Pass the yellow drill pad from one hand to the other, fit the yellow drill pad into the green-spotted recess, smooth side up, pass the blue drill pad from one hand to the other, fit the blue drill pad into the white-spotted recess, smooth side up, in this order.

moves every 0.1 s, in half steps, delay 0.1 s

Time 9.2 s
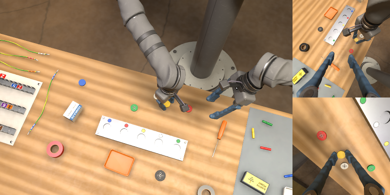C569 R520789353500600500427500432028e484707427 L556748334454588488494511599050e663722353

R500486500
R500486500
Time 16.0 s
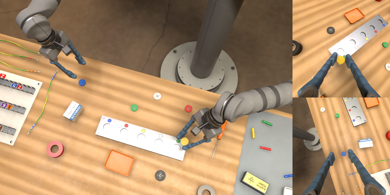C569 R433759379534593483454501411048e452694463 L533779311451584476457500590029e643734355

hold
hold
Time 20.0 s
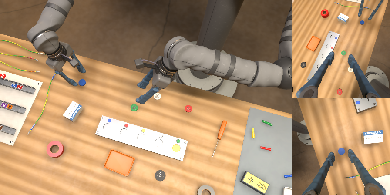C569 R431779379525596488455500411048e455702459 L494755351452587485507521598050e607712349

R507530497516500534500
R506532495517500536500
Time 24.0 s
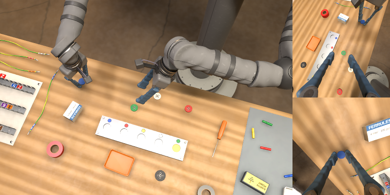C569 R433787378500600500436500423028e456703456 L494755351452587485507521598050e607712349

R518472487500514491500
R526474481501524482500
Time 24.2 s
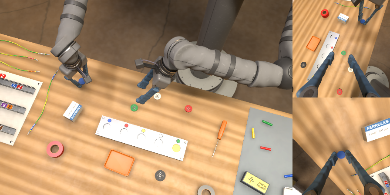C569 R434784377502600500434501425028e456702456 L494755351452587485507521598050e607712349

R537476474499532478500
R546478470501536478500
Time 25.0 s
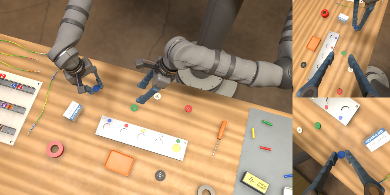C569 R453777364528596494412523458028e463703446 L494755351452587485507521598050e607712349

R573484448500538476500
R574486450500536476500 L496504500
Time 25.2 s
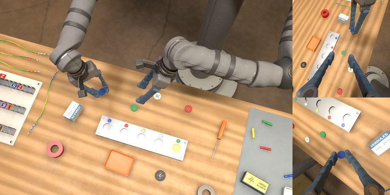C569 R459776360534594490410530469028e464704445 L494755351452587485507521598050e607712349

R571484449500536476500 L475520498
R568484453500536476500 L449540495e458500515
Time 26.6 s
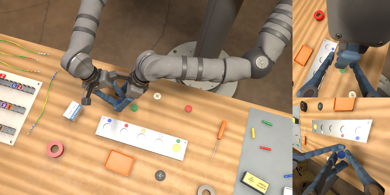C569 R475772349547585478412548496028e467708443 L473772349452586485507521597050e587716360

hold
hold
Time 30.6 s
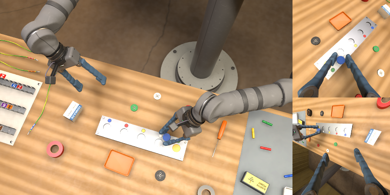C569 R452749358547586478412547496090e462693445 L514781315450585484469500595029e626725350

L463520482503500492500
L479518488
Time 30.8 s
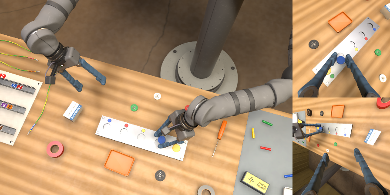C569 R452749358547586478412547496090e462693445 L510783313452586485469499595029e620725351

L486514493500500496500
hold
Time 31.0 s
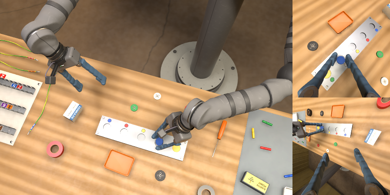C569 R452749358547586478412547496090e462693445 L508784312453587485469499595029e617724351

hold
L502502499
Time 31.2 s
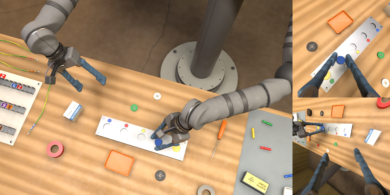C569 R452749358547585478412547496090e462693445 L508784312454587485469500595029e617724351

hold
hold
L500500500500500500511
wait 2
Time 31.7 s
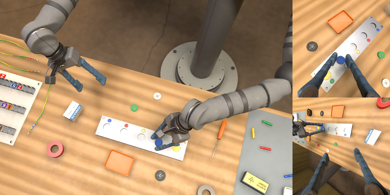C569 R452749358547585478412547496090e462693445 L508785312454587485469500595029e617724351

hold
hold
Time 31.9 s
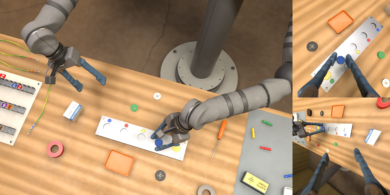C569 R452749358547585478412547496090e462693445 L508784313454587485469500595040e617724351

hold
L503494501
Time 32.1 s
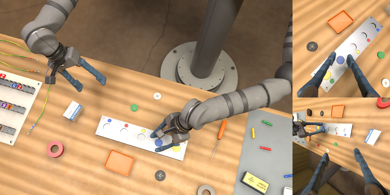C569 R452749358547585478412547496090e462693445 L508784312454587485469500595040e617724351

L505480502
L518460505499500503540
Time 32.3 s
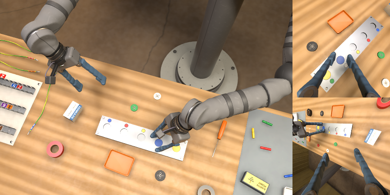C569 R452749358547585478412547496090e462693445 L508784313454587485469500595040e617724351

L535442513498500505540
L551434516498500505540
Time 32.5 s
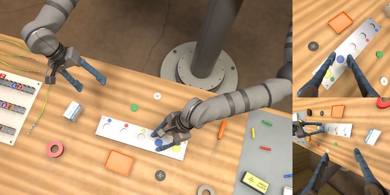C569 R452749358547585478412547496090e462693445 L510780313453587484469500595040e621723350

L558432520498500505540
L555440519500500504529
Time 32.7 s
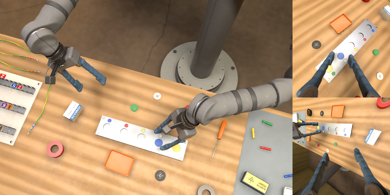C569 R452749358547585478412547496090e462693445 L515774314452586483469501595074e628721348

L545450516
L529466511501500502500
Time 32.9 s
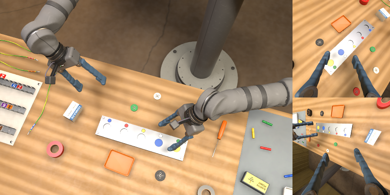C569 R452749358547585478412547496090e462693445 L520769316450585483468501595080e634719347

L514482507
hold
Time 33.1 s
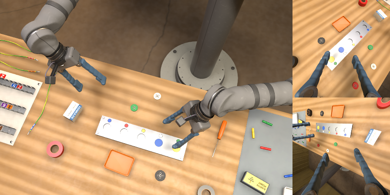C569 R452749358547585478412547496090e462693445 L522766317450585483468500595090e636719347

hold
hold
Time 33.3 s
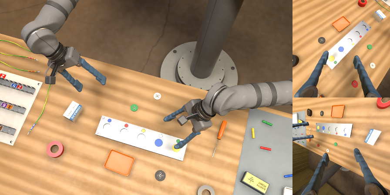C569 R452749358547585478412547496090e462693445 L522766317450585483468500595090e636718347

hold
hold
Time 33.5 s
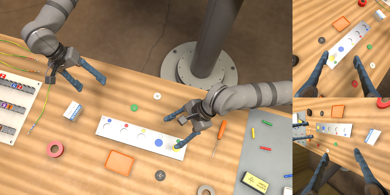C569 R452749358547585478412547496090e462693445 L522766317450585483468500595090e636718347

hold
hold
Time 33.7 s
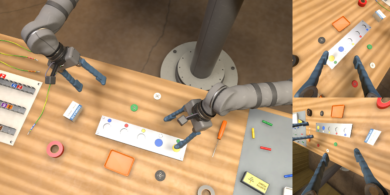C569 R452749358547585478412547496090e462693445 L522766317450585483468500595090e636718347

hold
hold
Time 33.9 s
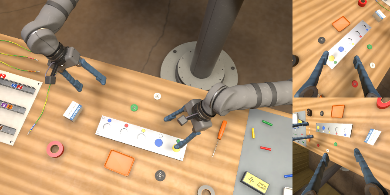C569 R452749358547585478412547496090e462693445 L522766317450585483468500595090e636718347

hold
hold
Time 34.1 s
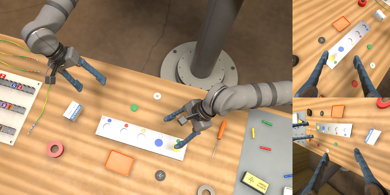C569 R452749358547585478412547496090e462693445 L522766317450585483468500595090e636718347

done
